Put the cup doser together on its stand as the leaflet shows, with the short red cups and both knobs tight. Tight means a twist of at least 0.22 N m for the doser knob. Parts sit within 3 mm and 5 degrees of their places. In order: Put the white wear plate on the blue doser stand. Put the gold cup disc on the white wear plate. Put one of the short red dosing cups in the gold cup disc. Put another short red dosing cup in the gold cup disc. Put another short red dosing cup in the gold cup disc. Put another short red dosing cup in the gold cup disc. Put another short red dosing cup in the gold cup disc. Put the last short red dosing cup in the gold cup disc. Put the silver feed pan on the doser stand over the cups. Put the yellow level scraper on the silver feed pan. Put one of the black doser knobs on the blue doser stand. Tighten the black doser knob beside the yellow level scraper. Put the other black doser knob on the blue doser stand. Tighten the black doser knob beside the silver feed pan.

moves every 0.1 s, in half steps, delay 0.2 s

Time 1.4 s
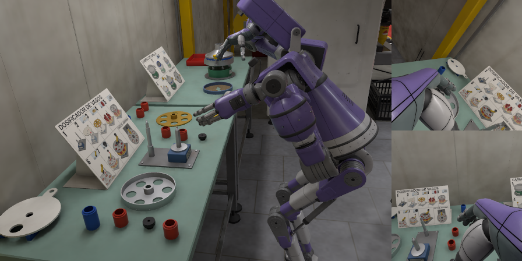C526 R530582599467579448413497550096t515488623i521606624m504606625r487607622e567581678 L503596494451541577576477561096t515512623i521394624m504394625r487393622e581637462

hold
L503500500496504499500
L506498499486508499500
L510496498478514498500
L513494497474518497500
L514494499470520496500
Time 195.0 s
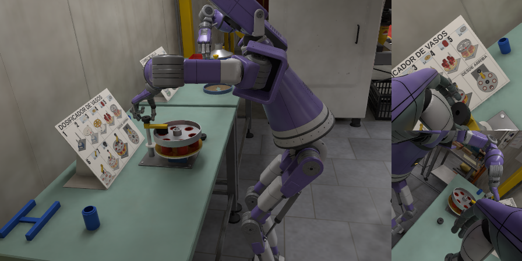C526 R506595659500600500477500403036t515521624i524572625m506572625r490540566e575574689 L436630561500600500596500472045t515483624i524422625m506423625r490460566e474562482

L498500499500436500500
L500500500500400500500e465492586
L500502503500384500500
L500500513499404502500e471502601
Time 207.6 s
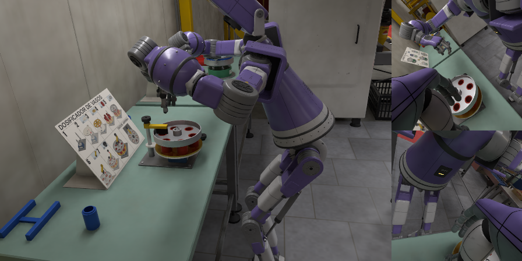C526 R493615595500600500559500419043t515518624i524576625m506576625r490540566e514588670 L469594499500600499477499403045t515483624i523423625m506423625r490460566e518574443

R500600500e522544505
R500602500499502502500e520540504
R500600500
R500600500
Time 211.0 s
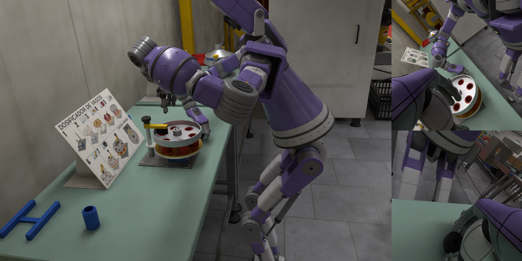C526 R493672595500600500559500419033t515523625i523571625m506570625r490540565e523613667 L468594499500600499477499403045t515483624i523423625m506423625r490460566e518574443

R500420500500498500500
R500400500500496500500t500511498r500500497
R498390496501492498500t501513497r500501497
R492388488501488498500t501515497i499494499m499492498e460452492
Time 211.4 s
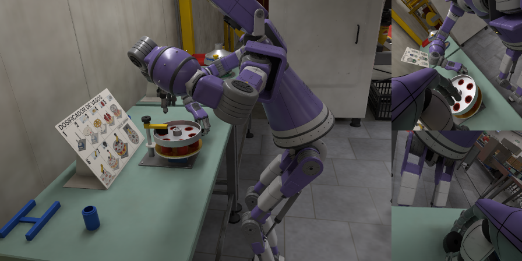C526 R493663595499600500559500419033t515523624i524570625m507570625r490540561e522610669 L468594499500600499477499403045t515483624i523423625m506423625r490460566e518574443

R481400466501484498500r500501498e440456472
R466418441500480500500r500501498e422466443
R454438421500476500500i499493498e413476417
R447456410500476500500e415478401
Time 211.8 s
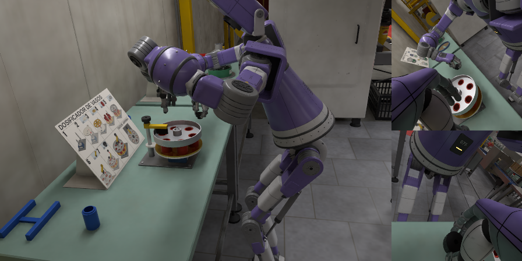C526 R491641592499600500565501424032t515523624i524570625m506570625r490541558e515601667 L469594499500600499477499403045t515483624i523423625m506423625r490460566e518574443

R444466404500476500500r500501499e423476389
R444470404500478500500e434474386
R446474406500478500500e447470386
R447480407500478500500
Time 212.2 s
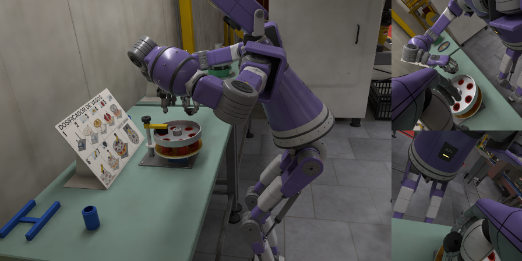C526 R481630574500600500577500437032t515523624i524570625m506570625r490542556e497596648 L468594499500600499477499403045t515483624i523423625m506423625r490460566e518574443

R454494423499480502500
R473520454500486503500e487488437
R488528483500492503500e496496473
R495516496e499498494
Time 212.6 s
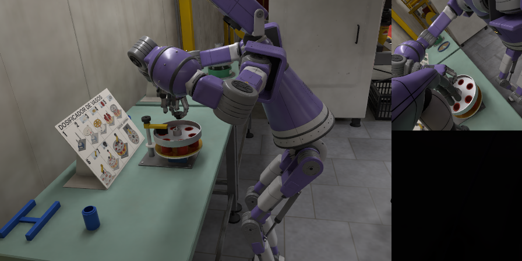C526 R470626556501600500586499449032t515523624i524570625m506570625r490543556e488590623 L468594499500600499477499403045t515483624i523423625m506423625r490460566e518574443

hold
R500502500
hold
hold
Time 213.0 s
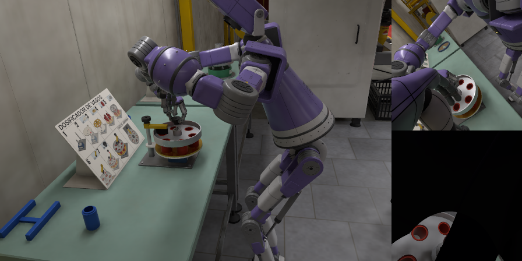C526 R468630554500600500588500453032t515523624i524570625m506570625r490543556e487590620 L468595499500600499477499403045t515483624i523423625m506423625r490460566e518574443

R500510500
R498520499
R498522499
R498518499
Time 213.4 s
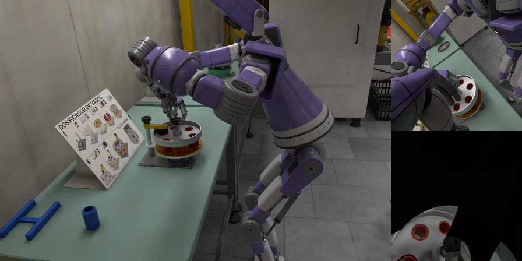C526 R468631554500600500588500453032t515523624i524570625m506570625r490543556e487590620 L468594499500600499477499403045t515483624i523423625m506423625r490460566e518574443

R500514500
R500514500
hold
hold
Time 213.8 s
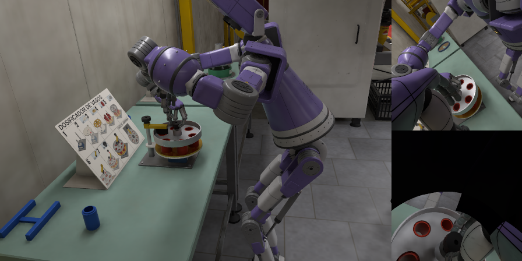C526 R468635553500600500588500453032t515523624i524570625m506570625r490543556e487592620 L468594499500600499477499403045t515483624i523423625m506423625r490460566e518574443

Rt500515497i499494499m501493498
hold
R500502500500506500500
R500504500500546500500
R499504502500588500500e518516585
R499504502500614500500
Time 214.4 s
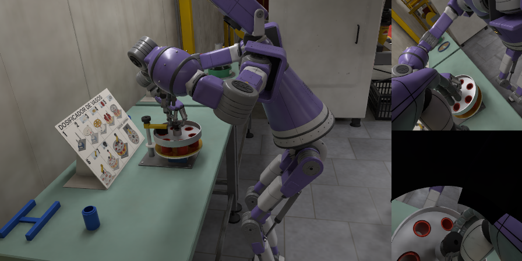C526 R468635553500600500586500449032t515522625i524569625m507569625r490543556e488593620 L469594499500600499477499403045t515483624i523423625m506423625r490460566e518574443

R499504502500618500500
R499502502497614500500
R500502503497608500500
R502504501497608500500t503515497e523500545
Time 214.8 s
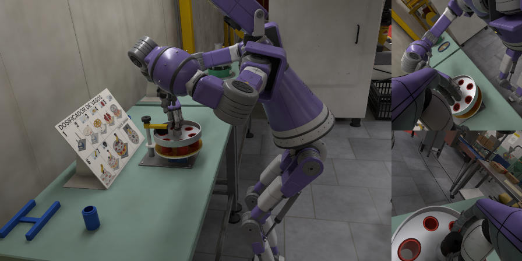C526 R468635554500600501526501403032t513523625i524569625m507570625r490543556e492595638 L469594499500600499477499403045t515483624i523423625m506423625r490460566e518574443

R500504500497606500500
R502504501500604500500
R502504501500610500500
R500504500500618500500
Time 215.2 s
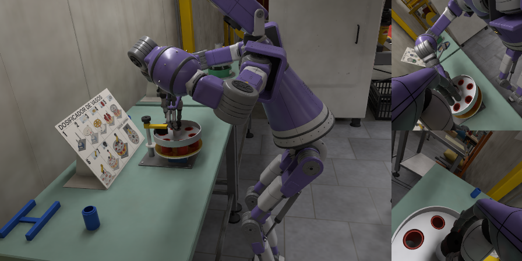C526 R468635554500600500453500412032t514523625i524569625m507570625r490543556e497595647 L469594499500600499477499403045t515483624i523423625m506423625r490460566e518574443

R500504500499618502500
R503504500500616500500e471514406
R503504500500616500500e465476398
R501504498503618500500e463442397
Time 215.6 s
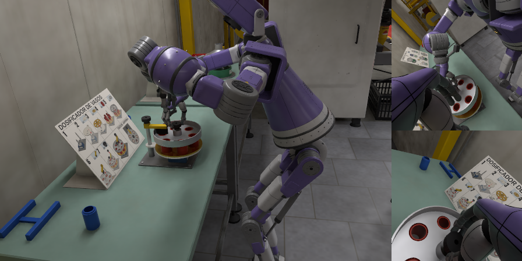C526 R468636554500600499403500475032t514523625i524570625m507570625r490543556e494600638 L469594499500600499477499403045t515483624i523423625m506423625r490460566e518574443

R501504498503618500500t504515496m499491497e469410396
R501502498502618501500e479394400
R500502500502616501500e491406407
R500502500502594501500e500438428
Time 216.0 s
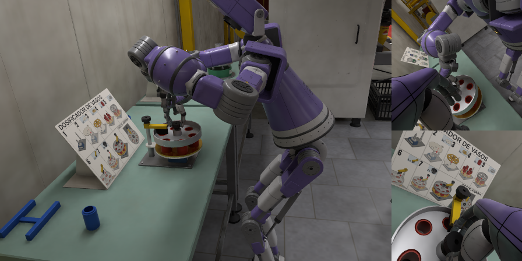C526 R468636554500600499416501554032t514524624i524570625m506570625r490543556e487590617 L469594499500600499477499403045t515483624i523423625m506423625r490460566e518574443

R500500500501550498500
hold
R500502500500502500500
hold
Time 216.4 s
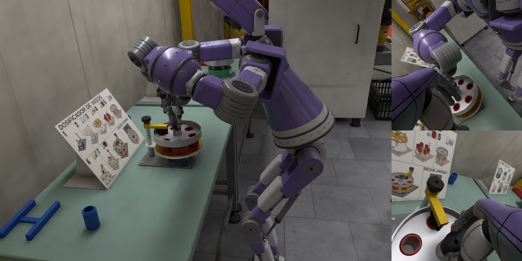C526 R468636554499600500454500589032t515523624i524570625m506570625r490543556e486576604 L469594499500600499477499403045t515483624i523423625m506423625r490460566e518574443

hold
Rt501507499i499496499m500496499
Rt500499500i500499500m500499500
Ri500501500m500501500
Rt500499500i500502500m500502500
Rt500499500i500503500m500502500
Rt500497500i500503500m500503500
Rt500495500i500504500m500505500r500499504
Rt500496500m500504500r500498506
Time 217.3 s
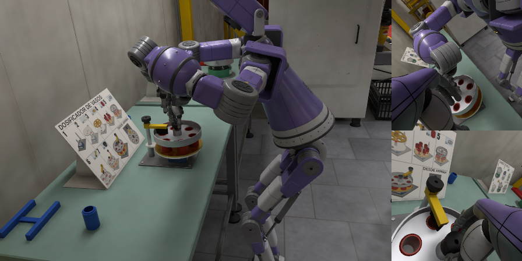C526 R468636554499600500455500589037t515521624i524573625m506572625r490543556e486576603 L468594499500600499477499403045t515483624i523423625m506423625r490460566e518574443

Rr500498508
Ri500501500
R500500500500478500500r500499504
R500500500500440500500r500500502
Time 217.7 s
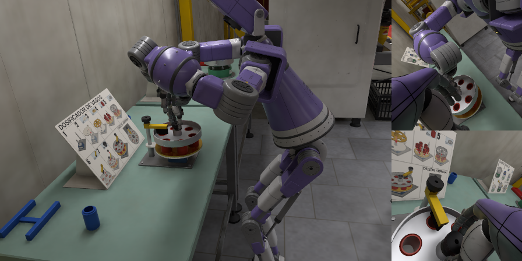C526 R468636554499600500455500589045t515517624i524576625m506577625r490541563e486576603 L468594499500600499477499403045t515483624i523423625m506423625r490460566e518574443

R499498502500410500500e497494560
R499498502501400498500e499516580
R499500502500398500500e504520586
R500500500500398500500e509510596
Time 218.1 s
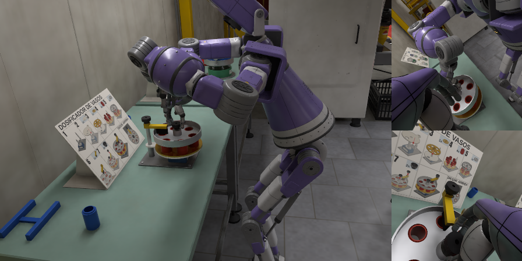C526 R468636554500600500420500560045t515517624i524576625m506577625r490540566e485575610 L469595499500600499477499403045t515483624i523423625m506423625r490460566e518574443

R500500500500398500500
R500498500498400499500
R501496514498420499500
R507496542497458500500
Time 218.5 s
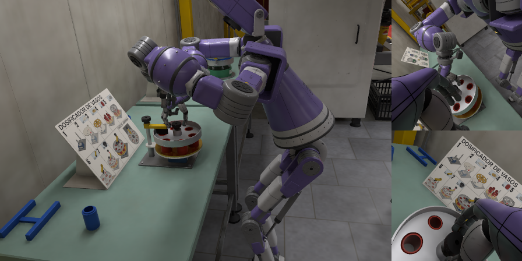C526 R468636553500600501400500500045t515517624i524576625m506577625r490540566e487577628 L468594499500600499477499403045t515483624i523423625m506423625r490460566e518574443

R515496554
R524498546i499499500e521492546
R532500527501502498500i499494500
R542502512i499492500
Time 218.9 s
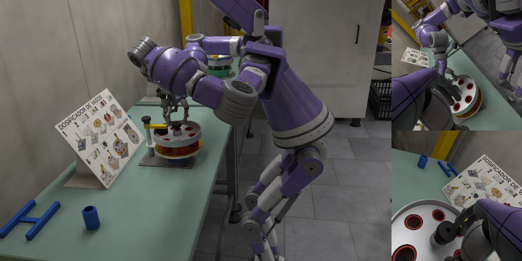C526 R470635561499600499407499464048t515517624i525583626m506577625r490540566e493576645 L468595499500600499477499403045t515483624i523423625m506423625r490460566e518574443

R547502490i500491499
R546502466i501492499
R536500447
R517502439i502502500
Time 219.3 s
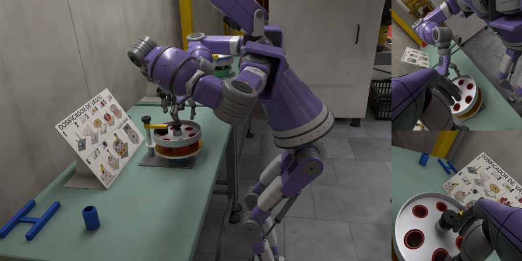C526 R478635563499600500406499465044t515516624i522573625m506577625r490540566e494576647 L468594499500600499477499403045t515483624i523423625m506423625r490460566e517574443

R500504440i501504500e479500438
R480506449m502510502
R463506469i500503501m502512503
R456504490m501513503
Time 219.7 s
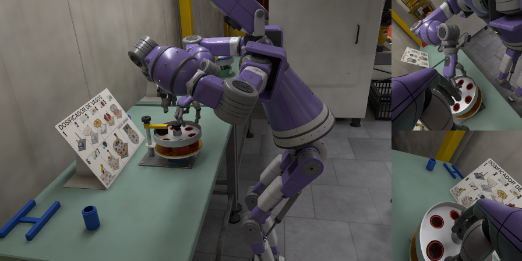C526 R481634552499600500406499465041t515516624i524575625m506569623r490540566e489577635 L469594499500600499477499403045t515483624i523423625m506423625r490460566e518574443

R454502511m500510502
R458502532
R466502550
R480500559m499499500e522492558
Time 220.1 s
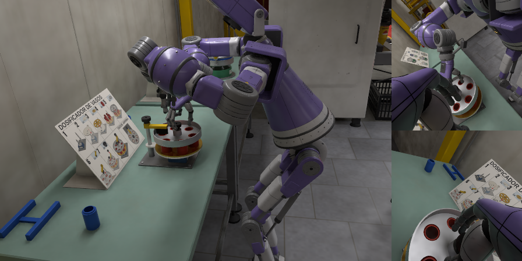C526 R473635550500600500407500464048t515517624i524577626m508582626r490540566e489577633 L468595499500600499477499403045t515483624i523423625m506423625r490460566e518574443

R498500556m499496499e522490552
R516502544i498495499m499494499
R532502527i498493499
R542500512i499492499
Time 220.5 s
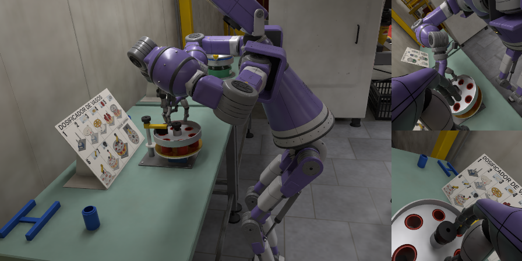C526 R470635561499600500406499465051t515516624i525582626m506581626r490540566e493576644 L468595499500600499477499403045t515483624i523423625m506423625r490460566e518574443

R547502490i500492499
R545502467i501493499
R536502447
R518502437i502502501e472500433
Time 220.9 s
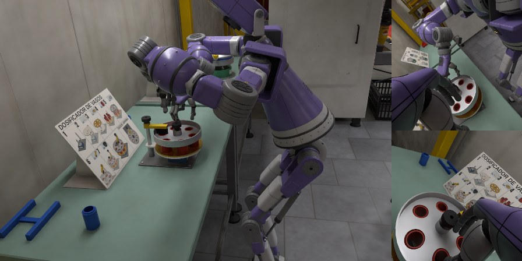C526 R478635563499600500406499466044t515516624i522573624m506577625r490540566e494576647 L468594499500600499477499403045t515483624i523423625m506423625r490460566e518574443

R500502438i501504501e477498437
R478504451m502509503e486500454
R463506469i500503500m502512503e492502478
R458506488m501513503
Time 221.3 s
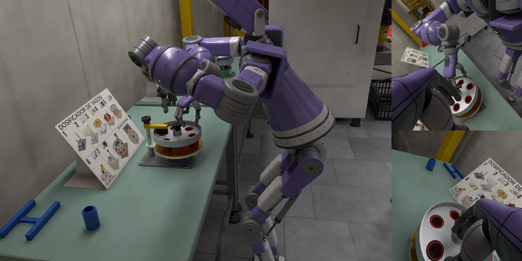C526 R481635553499600500406499465040t515516624i524574625m505568623r490540566e489577635 L469594499500600499477499403045t515483624i523423625m506423625r490460566e518574443

R457504511i500501500m500512502
R456500534
R465500552
R481500557m499498500
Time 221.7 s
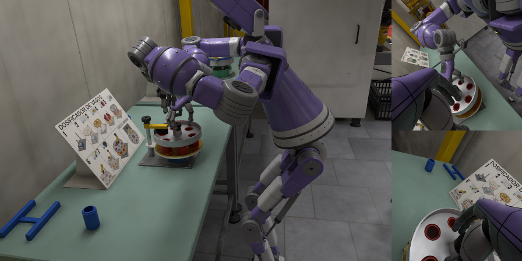C526 R473635550500600500407500464048t515517624i524577625m508582626r490540566e488577633 L468594499500600499477499403045t515483624i523423625m506423625r490460566e518574443

R499502554m499495499e522494552
R517502542i499495500m500494499e518494541
R532502527i499493500e512496526
R542502512i499491500m500498500
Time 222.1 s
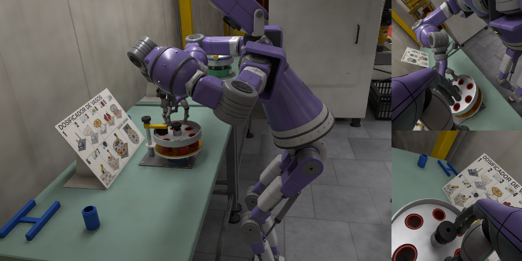C526 R470635561499600500406499465050t515516624i524582625m506580626r490540566e493577644 L468594499500600499477499403045t515483624i523423625m506423625r490460566e518574443

R547502490i500490500
R546502466
R536500447
R519502436i502502500
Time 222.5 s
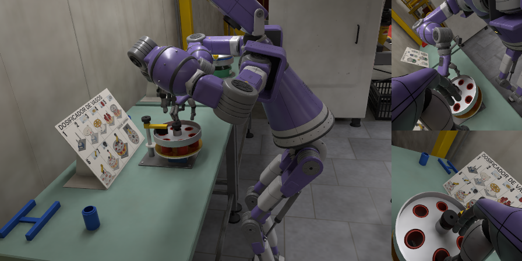C526 R478636563499600500406499466044t515516624i522572625m506577625r490540566e494577647 L468594499500600499477499403045t515483624i523423625m506423625r490460566e518574443

R500504440i501504500e477500440
R478504451i500504500m502510502
R463506469m501512503
R458504488m501513503
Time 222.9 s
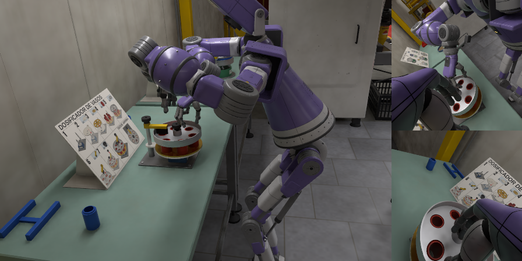C526 R481635552499600500406499465040t515516624i524574625m506568623r490540566e489578635 L469594499500600499477499403045t515483624i523423625m506423625r490460566e518574443

R451504509i500501500m500511502
R445504529m499508501
R455506533
R478504518m499496500
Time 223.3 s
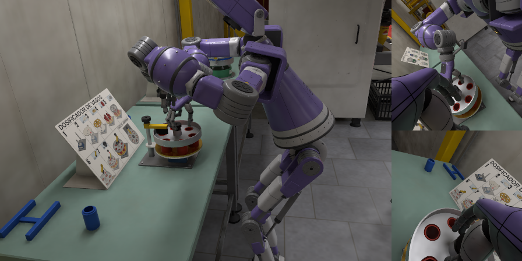C526 R472636550500600500406500465048t515517624i524576625m507582626r490540566e488578633 L468594499500600499477499403045t515483624i523423625m506423625r490460566e518574443

Rm500494499
hold
hold
Rm500499500
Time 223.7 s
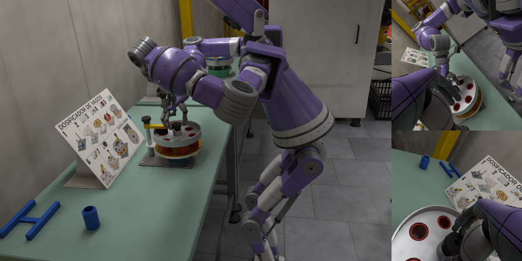C526 R468636553500600500406500465047t515516624i524577625m506579626r490540566e490578638 L468594499500600499477499403045t515483624i523423625m506423625r490460566e518574443

R500500500500492500500
R500500500500454500500e513486534
R500500500500414500500
R500500503500404500500e521462546
R500500500498410499500
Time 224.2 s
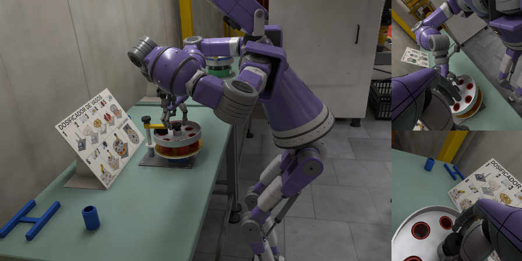C526 R468637553500600500412500453046t515516624i524577625m507577625r490540566e491577640 L468594499500600499477499403045t515483624i523423625m506423625r490460566e518574443

R498498499498418499500
R498498499500422500500
R497498500500426500500e497534497
R500500500498424499500
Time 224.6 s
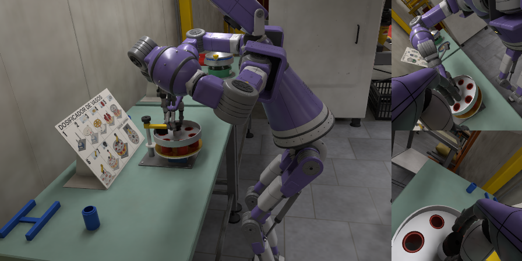C526 R468637553500600501452501412046t515516624i524577625m507577625r490540566e494571646 L469594499500600499477499403045t515483624i523423625m506423625r490460566e518574443

R501502498498412499500
R501500498500400500500
R501500498500392500500
R501500498500386500500
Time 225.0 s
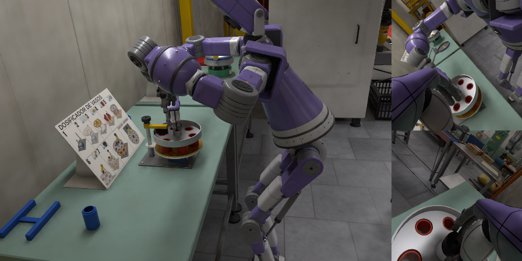C526 R468636554500600501513501401046t515516624i524577625m507577625r490540566e492580643 L468594499500600499477499403045t515483624i523423625m506423625r490460566e518574443

R500502500500382500500e474506390
R502500501502380501500
R502500501503382503500
R500500500503388503500e497482394
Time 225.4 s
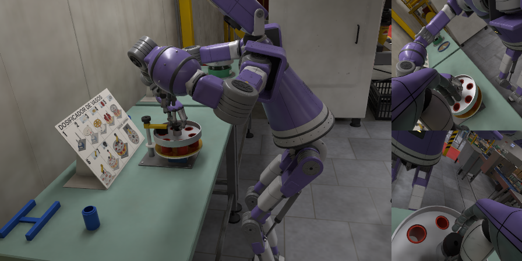C526 R468636553500600499573500432046t515516624i524577625m507577625r490540566e487586625 L468594499500600499477499403045t515483624i523423625m506423625r490460566e518574443

R500500500504420501500
R499500502504464501500
hold
hold
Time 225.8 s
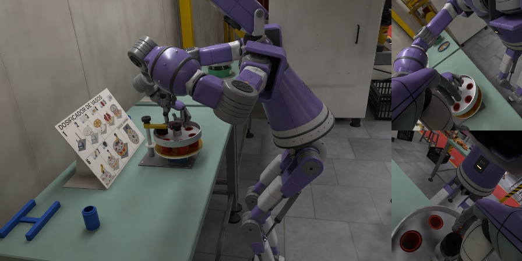C526 R469636553501600499600500510046t515516624i524577625m507577625r490540566e486583606 L468594499500600499477499403045t515483624i523423625m506423625r490460566e518574443

Rt500501500i500498500m500498500
Rt500505500i500495500m500495500
Ri500495500m500495500
Rt500504500i500495500m500495500
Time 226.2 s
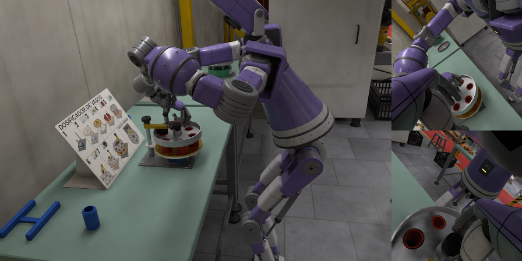C526 R469636554500600500599500513045t515516624i524577625m507577625r490540566e486583605 L468594499500600499477499403045t515483624i523423625m506423625r490460566e518574443

Rt500499500i500495500m500495500
Ri500495500m500495500
Ri500495500m500495500
Rt501505499i500498499m500498499
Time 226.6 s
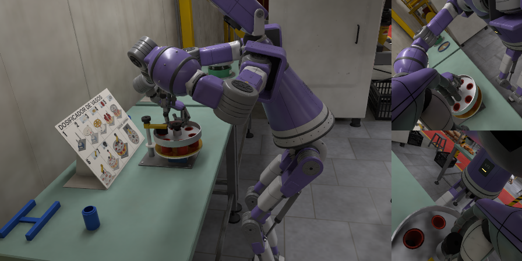C526 R468637554500600500599500513036t515519624i524570625m507570625r490540566e486583605 L468594499500600499477499403045t515483624i523423625m506423625r490460566e518574443

Rt501517497i499493498m499494497r500500498
Rt502527493i498488496m499489495r500500497
R500500500500502500500t503530492i498485496m499486495
R500500500500534500500t503529491i498484495m500485494r500500497
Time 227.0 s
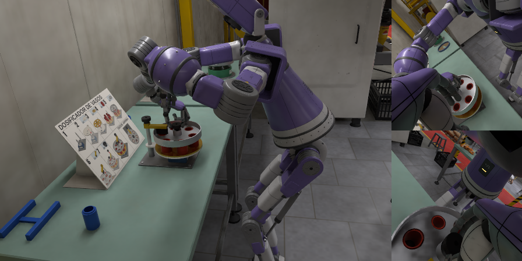C526 R469637554500600500599500513033t515520624i524568625m506568625r490540565e486583605 L469594499500600499477499403045t515483624i523423625m506423625r490460566e518574443

R500500500500576500500t503523494i498487497m500488496r500500497e498508566
R500500500500602500500t502520495i498489497m500490497
R498500499500606500500t503524494i498488497m499489496r500500497
R497500500497608500500t504527492i498486496m499487495e514506608
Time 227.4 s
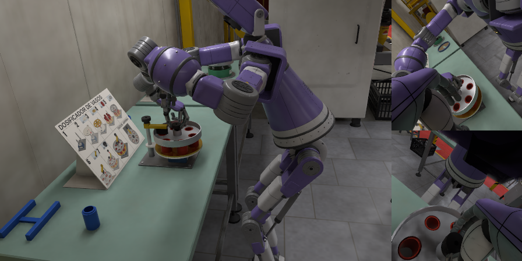C526 R469637554500600501598501480031t514521624i524567625m506567625r490540561e486584610 L468595499500600499477499403045t515483624i523423625m506423625r490460566e518574443

R499500502497608500500t504529491i498484495m499486494r500501497
R499500502497608500500
R499500502498606499500m500486495e528474585
R499500502498600499500r500501499
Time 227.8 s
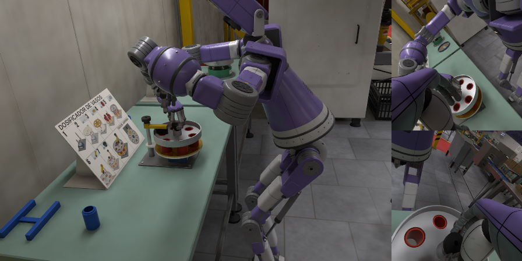C526 R468637553499600501557501418031t514522624i524568625m505567625r490541558e488585631 L469594499500600499477499403045t515483624i523423625m506423625r490460566e518574443

R499500502499592502500
R500500500499582502500
R502500501499580502500e507462514
R502500501500578500500
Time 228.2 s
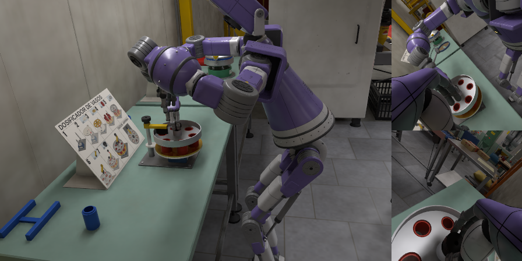C526 R468637553500600501491501400031t514522624i524568625m506567625r490542556e493578645 L469595499500600499477499403045t515483624i523423625m506423625r490460566e518574443

R502500501500584500500
R502500501500590500500
R500500500499598502500
R499500502499602502500
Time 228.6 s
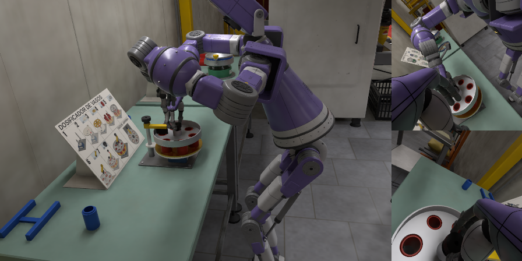C526 R468637553500600501438501422031t513522624i524568625m506568625r490542556e494573646 L468594499500600499477499403045t515483624i523423625m506423625r490460566e518574443

R499500502502606501500e471516422
R500500500502608501500
R502500501502592501500
R500500503502552501500t509529491m499484493r500501499
